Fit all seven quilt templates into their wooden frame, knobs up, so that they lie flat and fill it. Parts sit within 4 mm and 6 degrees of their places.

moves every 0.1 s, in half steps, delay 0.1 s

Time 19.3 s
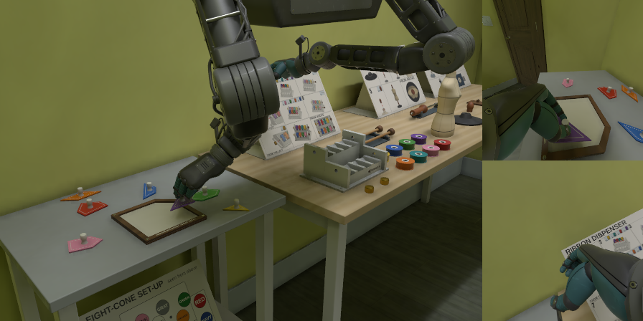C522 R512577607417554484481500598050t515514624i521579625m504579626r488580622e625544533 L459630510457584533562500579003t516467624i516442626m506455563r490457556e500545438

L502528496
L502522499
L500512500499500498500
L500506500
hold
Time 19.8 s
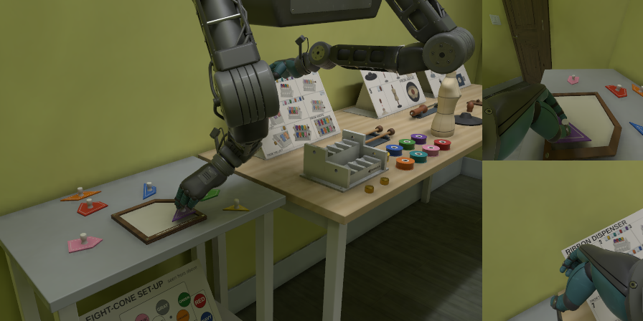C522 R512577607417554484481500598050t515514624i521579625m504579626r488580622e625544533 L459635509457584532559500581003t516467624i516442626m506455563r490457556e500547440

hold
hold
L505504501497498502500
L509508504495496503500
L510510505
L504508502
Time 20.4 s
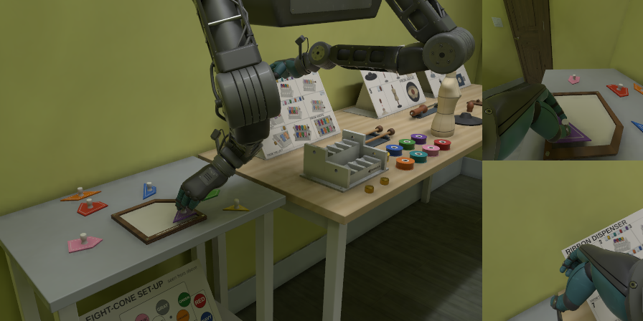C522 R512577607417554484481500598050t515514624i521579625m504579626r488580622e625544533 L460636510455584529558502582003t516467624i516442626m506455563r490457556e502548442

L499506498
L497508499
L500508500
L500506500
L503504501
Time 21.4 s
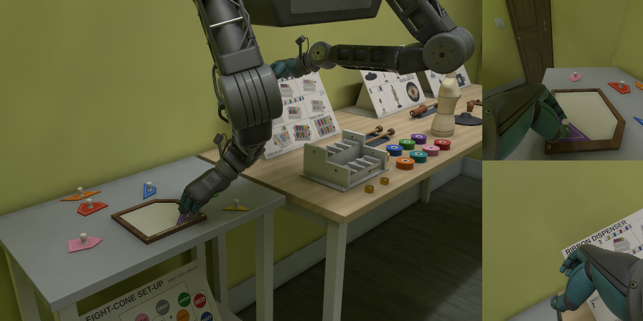C522 R512577607417554484481500598050t515514624i521579625m504579626r488580622e625544533 L461639509455584529558503582003t516467624i516442626m506455563r490457556e502549443

Lt500503500i500497500
Lt500505500i500495500
Lt500506500i499493500m500499503r500502504
Lt500502500i499495500m500501504r500501505
Lt499500500i499498500m500501508r500501505
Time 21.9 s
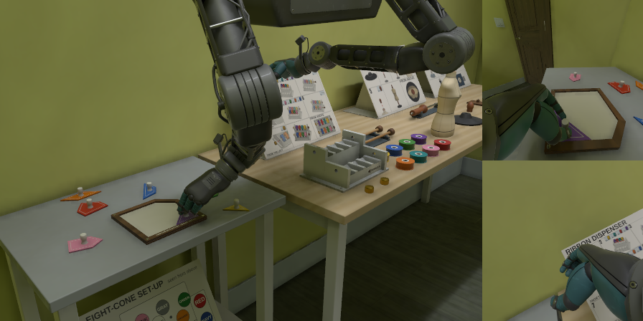C522 R512577607417554484481500598050t515514624i521579625m504579626r488580622e625544533 L461639510455584529558503582013t516473624i516435626m506455564r490458558e502549443

Lm500500505r500501506
Lm500499504r500501505
Lm500500502r500501504
Lm500500502
Lm500500502
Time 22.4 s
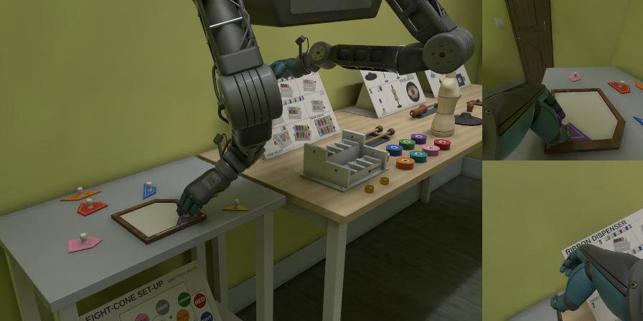C522 R512577607417554484481500598050t515514624i521579625m504579626r488580622e625544533 L461639510455584529558503582012t515472624i515434626m507456572r490460566e502549443

Lm500500502
L500494500t500503500i500498499
L500482500
L498468501t500502500i500498500
L492456502500502500500
L476460507500506500500
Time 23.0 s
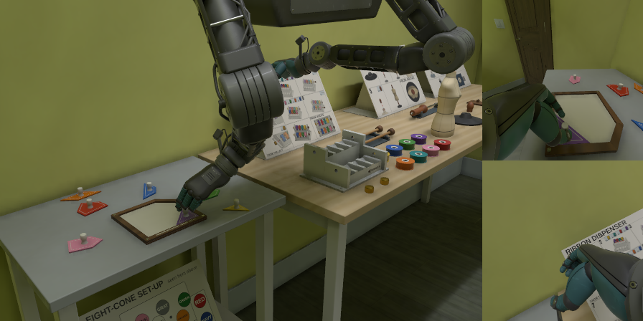C522 R512577607417554484481500598050t515514624i521579625m504579626r488580622e625544533 L461633510455585529558503581016t515475624i515432625m507456574r490460566e502547441

L455474515500512500500e469500484
L430488524500518500500e452508490
L411494531501522502500e438512493
L400498532501524502500e431510495
L395500535502526499500e425510496
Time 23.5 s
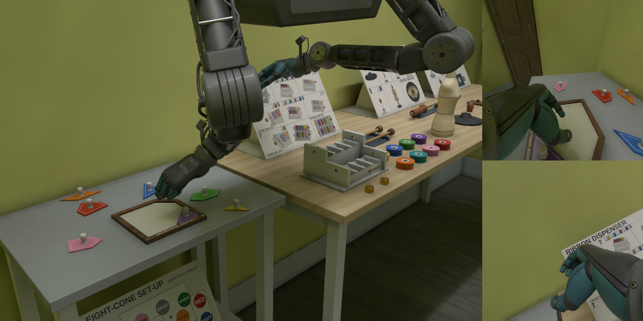C522 R512577607417554484481500598050t515514624i521579625m504579626r488580622e625544533 L443630516460584536570503572016t515475624i515432625m507456574r490460566e491548439

L395500535502528499500e423508497
L396500537502528499500e422504498
L398500536502528499500e421502501
L393498536502528499500e419498505
L395500535503528501500e418496508
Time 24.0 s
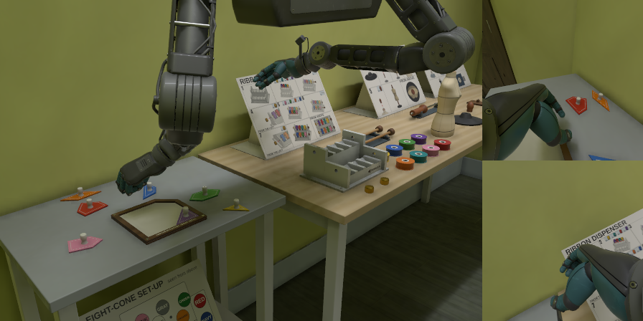C522 R512577607417554484481500598050t515514624i521579625m504579626r488580622e625544533 L418630526471584545585501553016t515475624i515432625m507456574r490460566e471549439

L395500535503526501500e418494512
L395504535500526500500e419492516
L395506535500528500500e419490521
L399508533502526499500e426490524
L411510531502524499500e435492528
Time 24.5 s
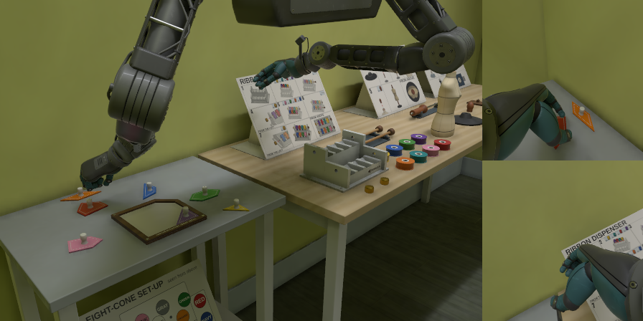C522 R511577607417554484481500598050t515514624i521579625m504579626r488580622e625544533 L392631535482583552595501532016t515475624i515432625m507456574r490460566e451548444

L430510524502518499500
L454508516500512500500
L476506507499506498500
L490504503
hold
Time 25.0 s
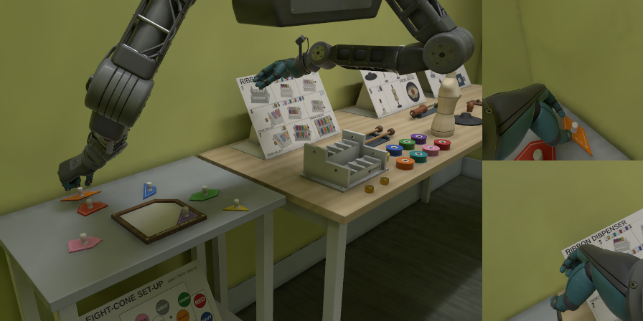C522 R512577607417554484481500598050t515514624i521579625m504579626r488580622e625544533 L381633539488583554597499523016t515475624i515432625m507456574r490460566e444547448

hold
hold
L499504505
L496510509501500502500
L493520519
L490526522i500501500
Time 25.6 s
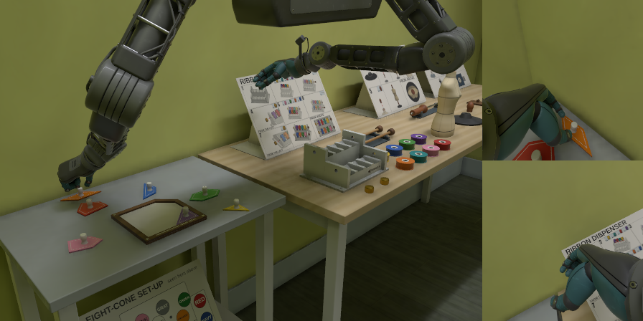C522 R512577607417554484481500598050t515514624i521579625m504579626r488580622e625544533 L380634540487583554597500523016t515475624i515432625m507456574r490460566e444549451

L489528525500502500500t501495499i500505499r500500499
L490526522t501495500i500504500r500499500
L494518513501500502500t500496500i500504500r500500501
L497508507t500498501i500503501r500500501
Lt500497500i500504500
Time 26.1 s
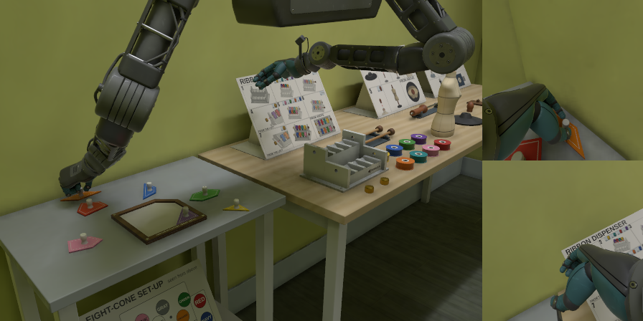C522 R512577607417554484481500598050t515514624i521579625m504579626r488580622e625544533 L378640545487583555597501522009t515470624i516436625m507456574r490460566e445553457

Lt500497500i500505500
Lt500496500i501506500m500500501
Lt500496500i501506500
Lt500497499i501504498r500500499
Lt500493498i501507497m500500498r500500498
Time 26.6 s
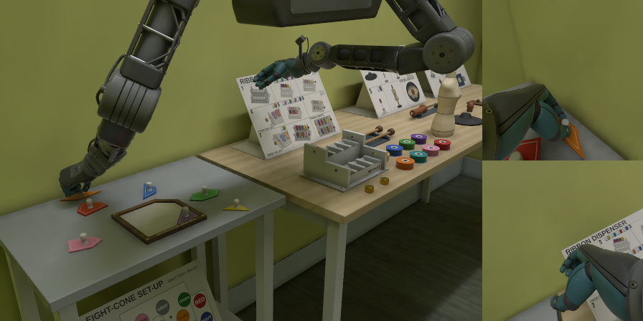C522 R512577607417554484481500598050t515514624i521579625m504579626r488580622e625544533 L378640545487583555597501523004t515468625i516441626m507456574r490460566e445553458

Lt501489496i502511496m500500497r500500497
L500494500i501510496m500500497r500500497
L500480500t501489496i501511496m500500497r500500497
L503464498t501489497m500500497r500500497e484480477
L510450497m500500497r500500497
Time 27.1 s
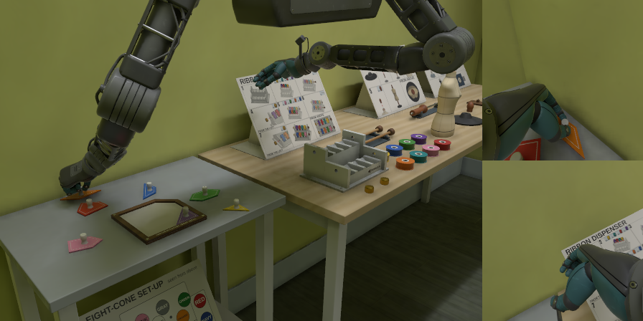C522 R512577607417554484481500598050t515514624i521579625m504579626r488580622e625544533 L378638545487583555597501523003t515467624i516442625m507456571r490460562e444551455

L524448493500502500500
L546454484499504498500m500500497r500499497
L573470474
L591486466500504500500e534480444
L605498462502506499500m500500497r500499498e543482448
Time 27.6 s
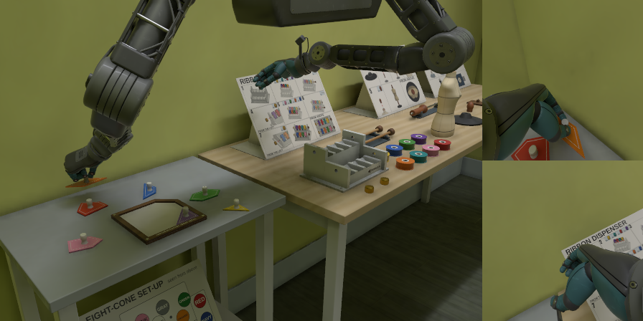C522 R511577607417554484481500598050t515514624i521579625m504579626r488580622e625544533 L389627541488583554598500521003t515467624i516442625m507456566r490459558e447545443

L610502461500506500500e547480450
L611500459500506500500e551480453
L612500460500506500500m500499498r500499499
L609502460501506497500
L605504462501506497500e552480466
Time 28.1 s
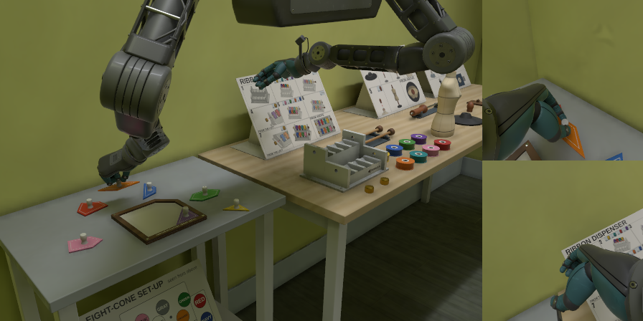C522 R512577607417554484481500598050t515514624i521579625m504579626r488580622e625544533 L417627531491583555599500516003t515467624i516442625m507455563r490457556e459540431

L592510467e546484475
L575518473500504500500e540492485
L551528483e530504496
L527532491
L510530497
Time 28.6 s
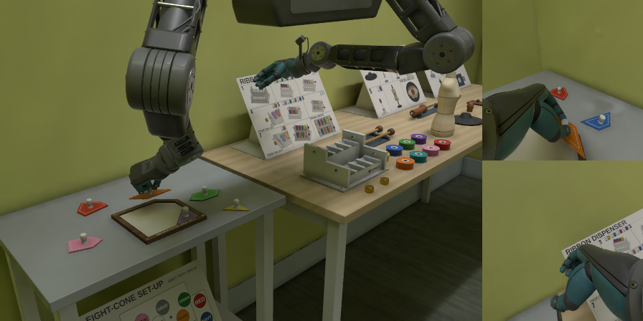C522 R512577607417554484481500598050t515514624i521579625m504579626r488580622e625544533 L436632524494583555599499513004t515467624i516442625m507455563r490457555e468539428

L502524499
L500516500
hold
hold
hold
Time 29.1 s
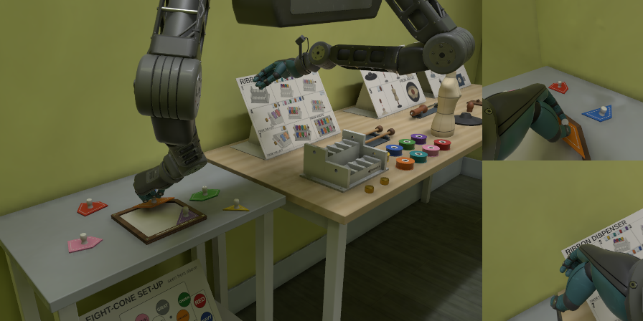C522 R512577607417554484481500598050t515514624i521579625m504579626r488580622e625544533 L436636524494583555599499513004t515467624i516442625m507455563r490457555e470541430

L496506498499506498500
L493510497499510498500
L492512498
L498510501500504500500
L501510502
hold
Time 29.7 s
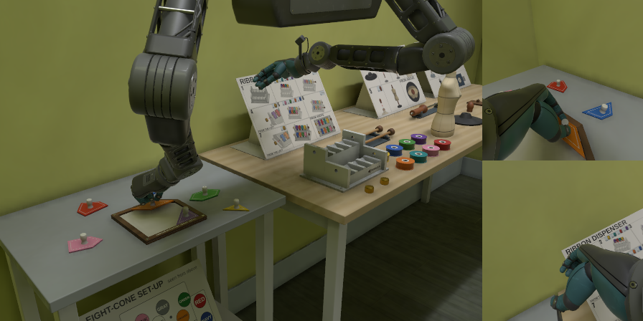C522 R512577607417554484481500598050t515514624i521579625m504579626r488580622e625544533 L436638523497583555600498508004t515467624i516442625m507455563r490457555e468541430

L498504501
L499502505
hold
L499502503t501491498i501508498
Lt500497499i500503499
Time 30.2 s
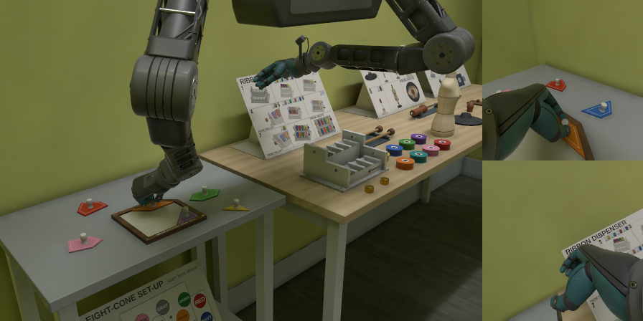C522 R512577607417554484481500598050t515514624i521579625m504579626r488580622e625544533 L435639524497583555600499508004t515467624i516442625m507455563r490457555e468541431

Lt500501500i500499500
Lt500503500i500497500
Lt500504500i500495500
hold
Li499496500m500501503r500501503
Lm500501504r500501505
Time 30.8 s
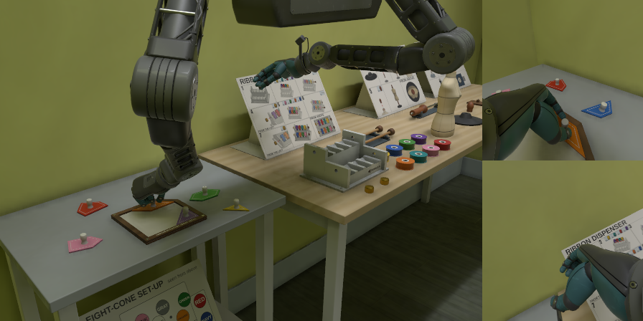C522 R512577607417554484481500598050t515514624i521579625m504579626r488580622e625544533 L435639524497584555600498508011t515472624i516436625m507455563r490457556e468542431

Lm499501508r500501506
Lm499500504r500501506
Lr500501505
Lm500500502
Lr500501502
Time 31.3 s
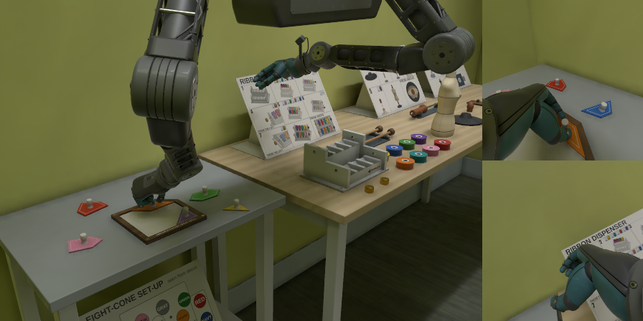C522 R512577607417554484481500598050t515514624i521579625m504579626r488580622e625544533 L435639524497584555600498508012t515472624i515434625m506456570r490459565e468542431

hold
L500492500t500503500i500497500m500500502
L500480500m500500502
L503466498i500498500m500500502
L508458498m500500502e490476483
L523460495498500501500e499478482
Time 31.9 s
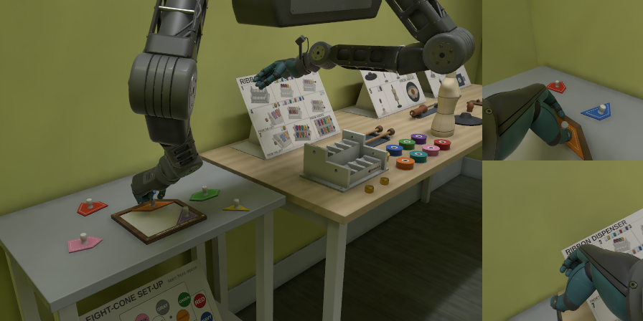C522 R512577607417554484481500598050t515514624i521579625m504579626r488580622e625544533 L436634524497584555600498508016t515475624i515432625m506456573r490460566e467538428

L544474495e515486486
L568488492497498499500e535494488
L587496489e549498492
L595500487498498501500e557498494
L601502486498498501500e558496495
